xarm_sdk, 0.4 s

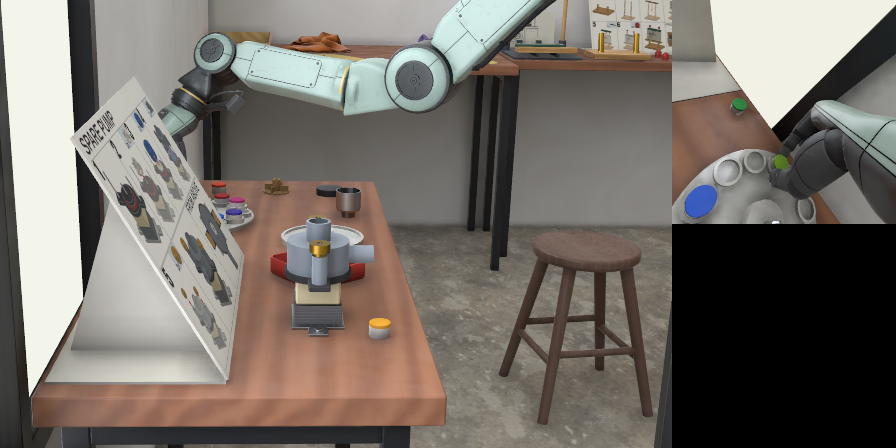R 764 -93 32, 0 0 -100, 85 53 0, 10, tips 20 36 148, 21 76 150, 9 54 75, -13 51 67. Base. Camera 331 1424 466, 9 -96 -28, -100 -10 2
arm.set_servo_cartesian([763.7, -93.4, 32.0, -180.0, 0.1, 122.1])
arm.set_gripper_position(71)
arm.move_thumb(20.0, 36.4, 148.3)
arm.move_index(20.9, 76.1, 149.8)
arm.move_middle(8.6, 54.1, 75.4)
arm.move_ring(-13.5, 51.3, 67.3)
base.move(0.0, 0.0, 0.0)

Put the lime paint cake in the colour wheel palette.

arm.set_servo_cartesian([763.8, -93.5, 33.0, -179.9, 0.1, 122.1])
arm.set_gripper_position(89)
arm.move_thumb(19.9, 34.4, 148.3)
arm.move_index(20.9, 77.1, 149.8)
arm.move_middle(8.6, 53.3, 76.0)
arm.move_ring(-13.4, 50.5, 67.8)
base.move(0.2, 0.0, 0.0)
